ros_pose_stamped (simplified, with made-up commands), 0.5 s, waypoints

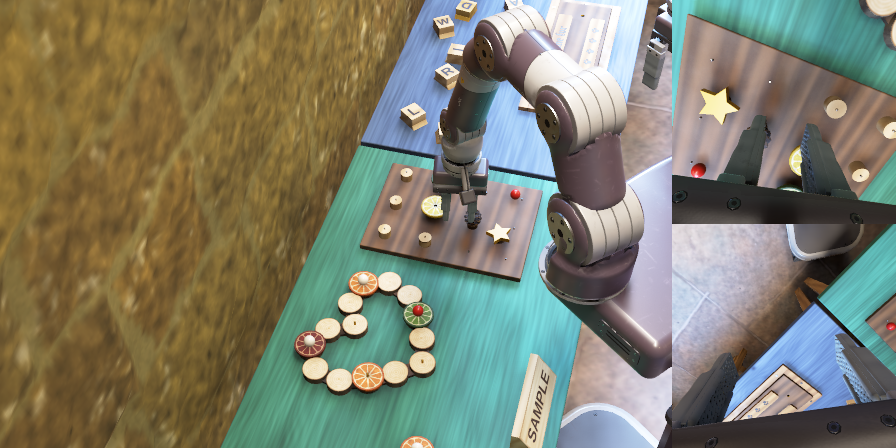R 313 -271 278, 0 0 -100, 0 100 0, 94. L 403 134 89, -1 1 -100, 67 74 0, 35. Base. Camera -465 890 1376, 57 -33 -75, -56 -83 -7
right_pose: {position: {x: 0.3128, y: -0.2713, z: 0.2781}, orientation: {x: 0.000, y: -1.000, z: 0.000, w: 0.001}}
right_gripper: {position: 0.0940}
left_pose: {position: {x: 0.4028, y: 0.1343, z: 0.0893}, orientation: {x: -0.361, y: -0.932, z: -0.002, w: 0.006}}
left_gripper: {position: 0.0353}
base: {forward: 0.0000, left: 0.0000, turn_left: 0.000}

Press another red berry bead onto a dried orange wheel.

right_pose: {position: {x: 0.3127, y: -0.2720, z: 0.2779}, orientation: {x: 0.000, y: -1.000, z: 0.000, w: 0.000}}
left_pose: {position: {x: 0.4195, y: -0.0166, z: 0.0824}, orientation: {x: -0.280, y: -0.960, z: -0.001, w: 0.003}}
